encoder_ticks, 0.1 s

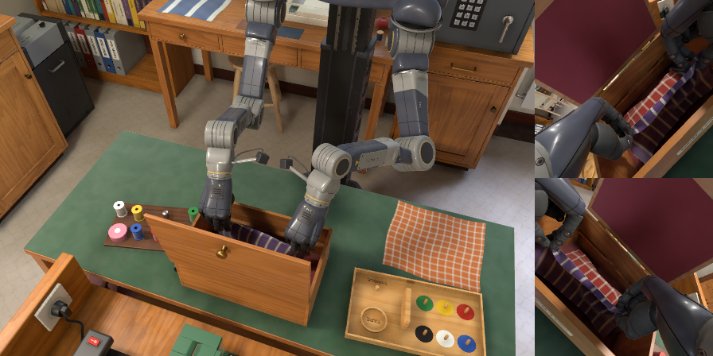R joints -8 46 -6 71 6 -79 -3, 641 -76 121, 0 0 -100, 96 28 0, 0, tips 17 34 123, 23 52 124, 5 44 124, -10 43 56, -22 42 51. L joints 20 52 -49 77 25 -77 23, 626 113 120, 0 0 -100, -99 15 0, 0, tips 16 -35 123, 23 -44 123, 5 -44 124, -10 -43 56, -22 -42 51. Torso joints 583. Base. Camera 1195 304 1040, -60 -28 -75, -41 91 -2
1960,2569,1985,2850,2117,1151,2017,0,17,34,123,23,52,124,5,44,124,-10,43,56,-22,42,51,2275,2635,1487,2926,2331,1173,2310,0,16,-35,123,23,-44,123,5,-44,124,-10,-43,56,-22,-42,51,583,0,0,2048

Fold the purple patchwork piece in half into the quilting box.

1960,2568,1985,2839,2117,1163,2015,0,16,41,121,22,50,123,5,40,121,-10,43,56,-21,41,51,2273,2633,1486,2915,2329,1184,2308,0,16,-43,120,22,-40,122,5,-40,122,-10,-42,56,-22,-42,51,583,0,0,2048
